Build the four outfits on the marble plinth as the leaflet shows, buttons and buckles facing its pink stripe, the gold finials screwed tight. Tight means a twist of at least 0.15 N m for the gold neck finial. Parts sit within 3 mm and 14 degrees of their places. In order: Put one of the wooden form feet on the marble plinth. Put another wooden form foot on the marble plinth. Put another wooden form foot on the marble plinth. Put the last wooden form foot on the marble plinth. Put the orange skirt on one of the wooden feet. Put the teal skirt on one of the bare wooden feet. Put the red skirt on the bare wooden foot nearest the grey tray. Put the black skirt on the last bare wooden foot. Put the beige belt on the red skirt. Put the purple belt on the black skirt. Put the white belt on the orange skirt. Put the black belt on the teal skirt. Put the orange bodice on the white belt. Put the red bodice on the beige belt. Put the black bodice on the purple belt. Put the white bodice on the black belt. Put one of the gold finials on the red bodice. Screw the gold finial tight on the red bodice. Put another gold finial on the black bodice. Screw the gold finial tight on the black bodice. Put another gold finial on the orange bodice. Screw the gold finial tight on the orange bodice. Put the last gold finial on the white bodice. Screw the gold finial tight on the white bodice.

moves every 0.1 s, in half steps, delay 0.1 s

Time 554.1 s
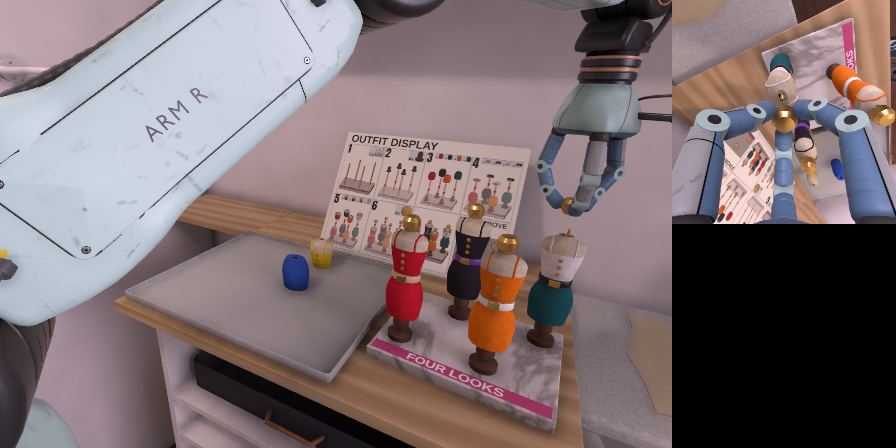C521 R583537371500600499401500485020t500483646i516509646m484509646e506479330

hold
hold
hold
R500502500
R500508500502500500500
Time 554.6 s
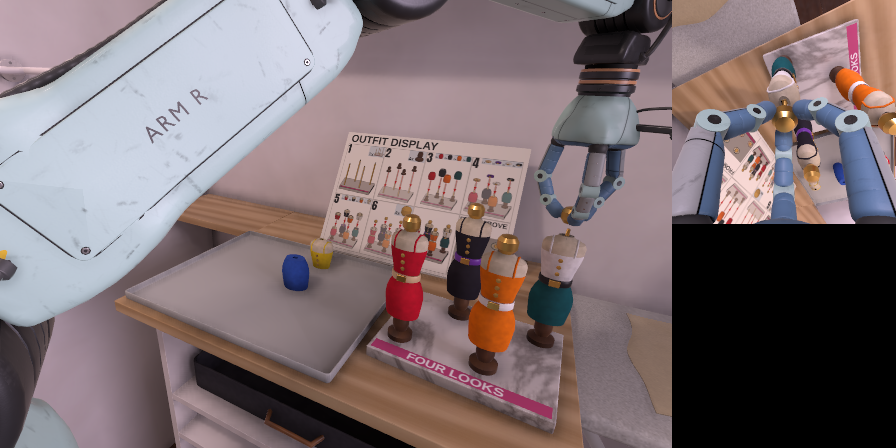C521 R583539371500600499401500485020t500483646i516509646m484509646e506479330

R502510500
R502510500
R500510500i488495494m512496495
R498510500
R500512500
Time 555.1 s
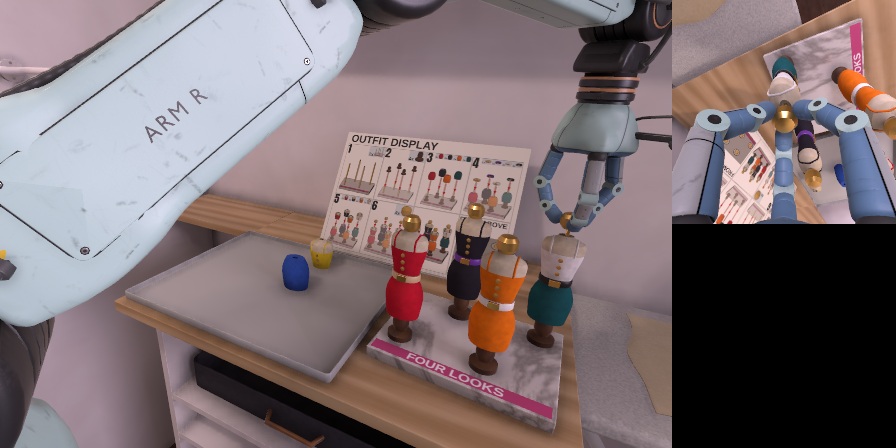C521 R583542371501600500401501485020t500483646i516509646m484509646e506478330

R500498500
R500498500
hold
hold
hold
hold
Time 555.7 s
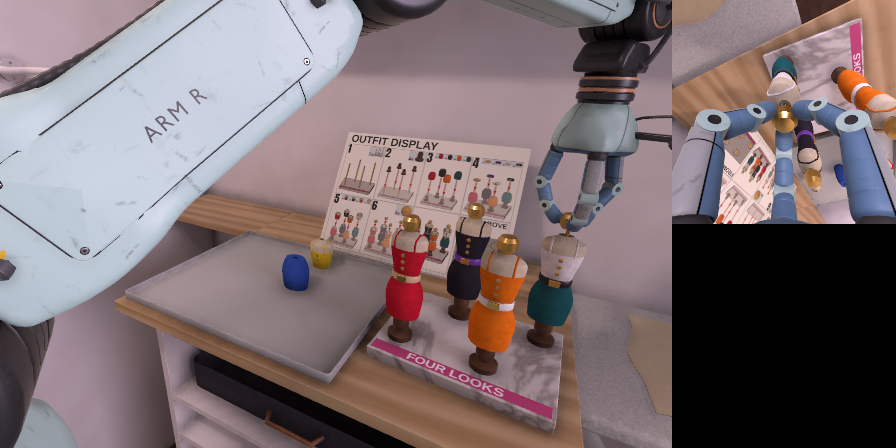C521 R583541371500600500401500485020t500483646i516509646m484509646e506478330

R500498500
R500496500
R500496500
hold
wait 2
R500504500
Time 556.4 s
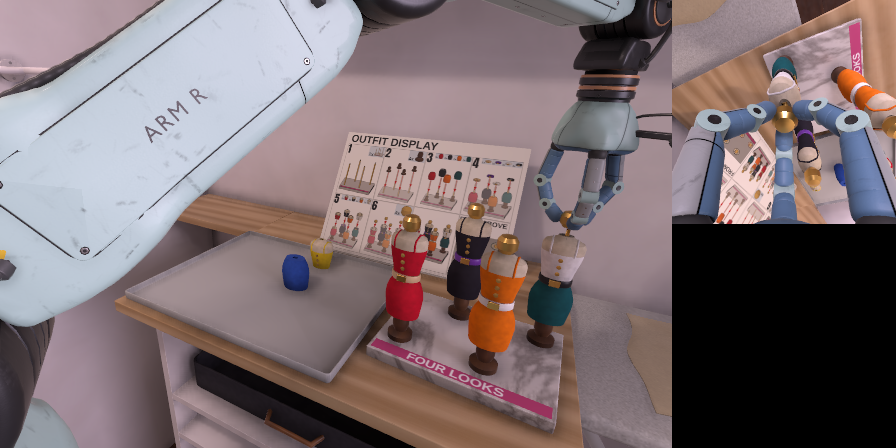C521 R583541371500600500401500485020t500483646i516509646m484509646e506478330

R500508500
R500510500
R502510500
R502510502
R500508500
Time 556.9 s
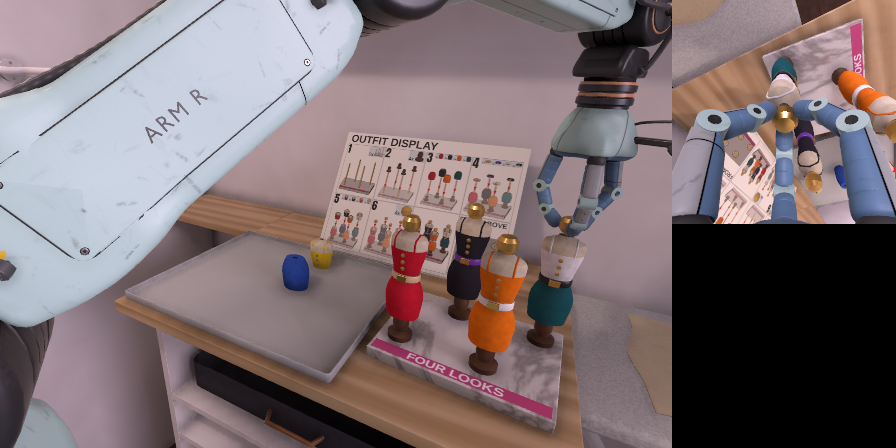C521 R584543371500600500401500485020t500483646i516509646m484510646e506479330

hold
hold
R500504502498544500500t500508496i485494493m513493494
R500504502498590500500t500511495i482492491m516491492
R498504502500606500500
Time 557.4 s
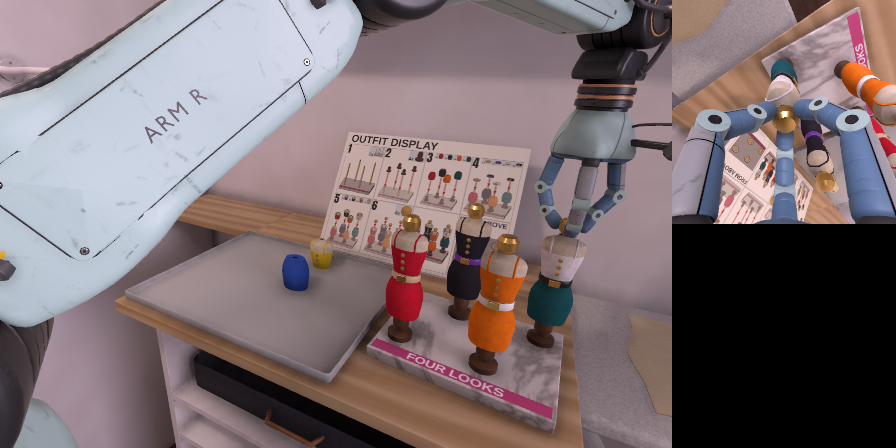C521 R583543371501600500400501507019t500484646i517509646m485510646e506479330

R498504502500610498500
R498504502500610500500t500511494i481493491
R498504502500610500500
R498504502500608500500
R498502504500610500500
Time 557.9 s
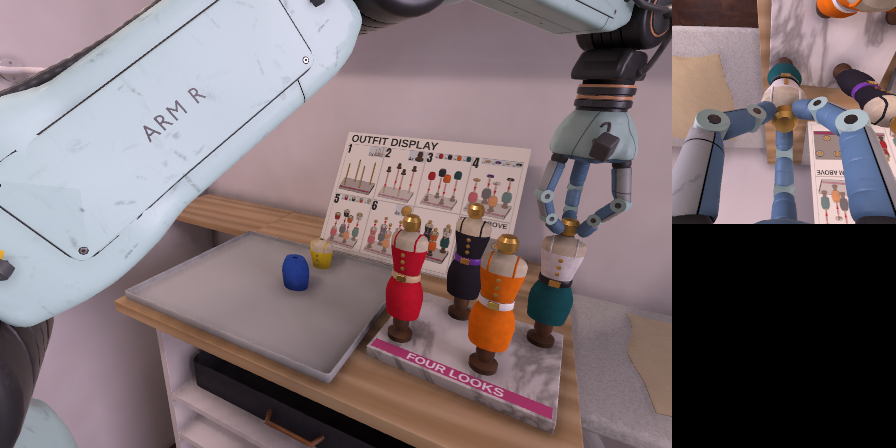C521 R583544371501600500454500589019t500483646i516508646m485509646e506478330

R498502504500610500500
R498504504500610500500
R500504504500610500500t500513494i483495492m516493492
R500502504500610500500
R500504506500610500500
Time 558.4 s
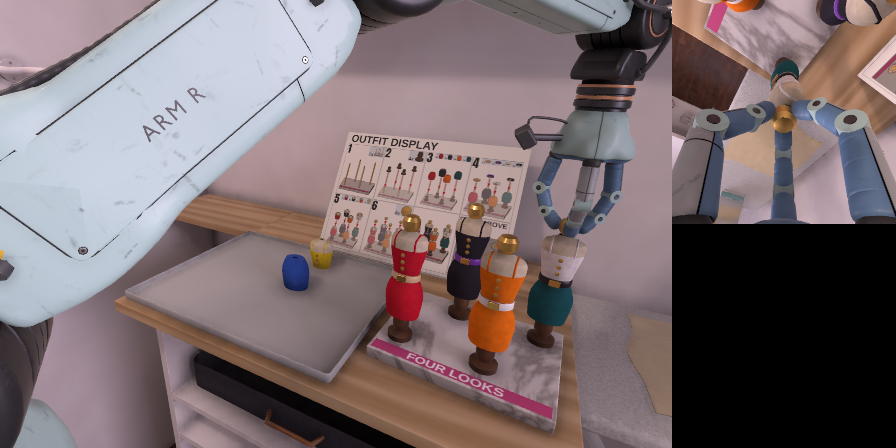C521 R583544371500600500552500585019t500483646i515508646m484508646e506478330

R500504506500610500500
R500502506500610498500
R502504506500610498500
R502504506500610500500
R502502504500610500500
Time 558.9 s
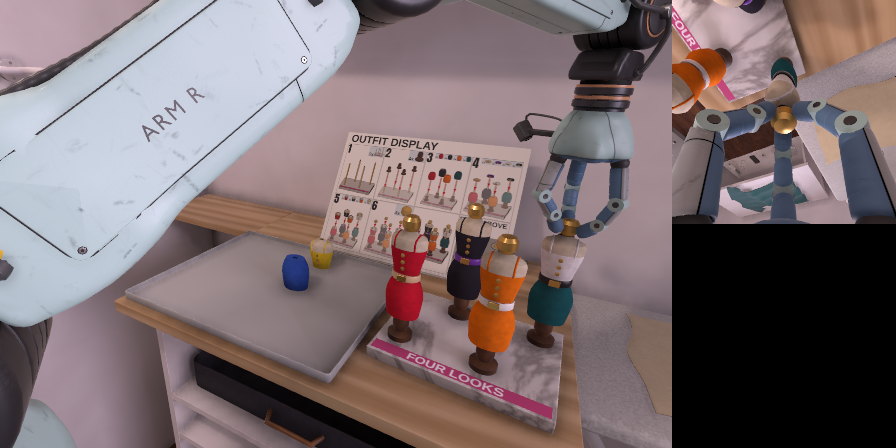C521 R583544371501600500600499500019t500483646i514509646m483508647e506478330

R504504504500610500500
R504504504500610498500t500511495i485492492m518493491
R504502504500610498500
R504502502502610498500
R504504502502610498500
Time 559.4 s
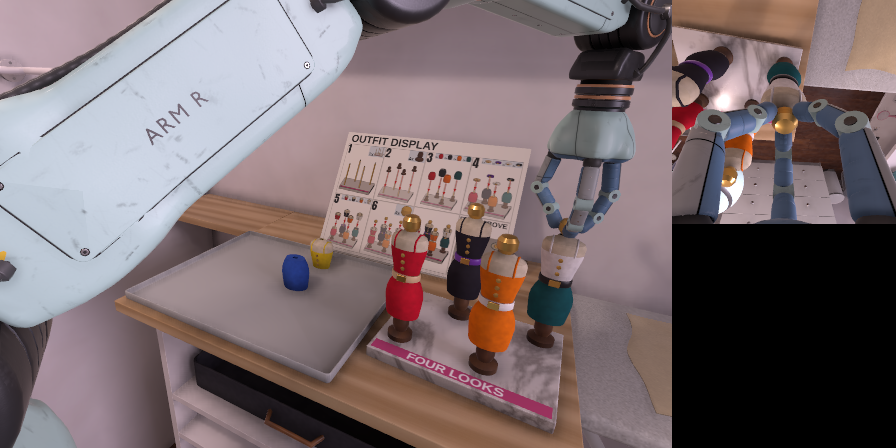C521 R583544371500600499552499414019t500484645i514510646m483509647e506479331

R502504502500610498500
R502502502500612500500
R502502502500608500500
R502504500500610498500
R502504500500602498500
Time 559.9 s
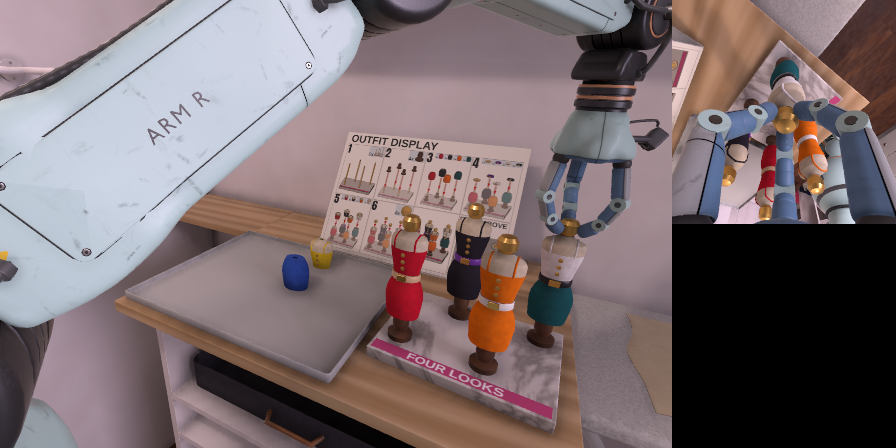C521 R583544371500600500453500412019t500485645i515510646m484510646e507479330

R502502500500564500500
R502502502500524500500
hold
hold
R500500500
hold
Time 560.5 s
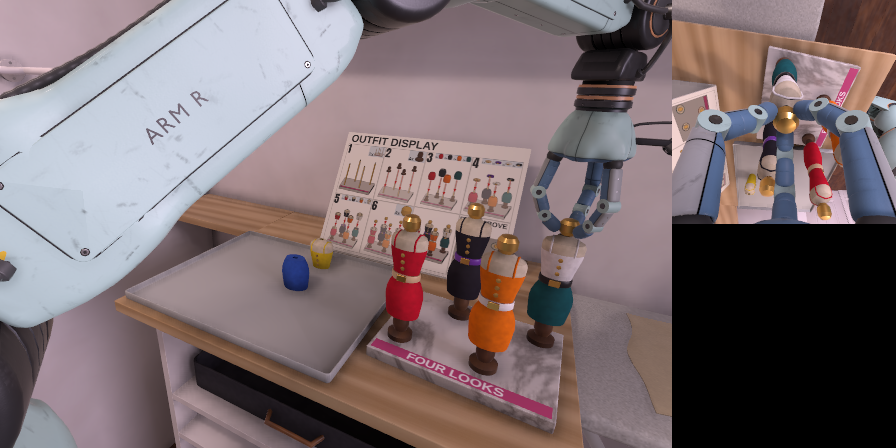C521 R584544371500600500423500436019t500485645i516510646m484510646e506479330

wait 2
Rt500506497i489495495m511495495
Rt500501499i498499499m502499499
Rt500498500i501501500m499501500
Rt500496500i503502500m497502500
Rt500496500i503502500m496502500
hold
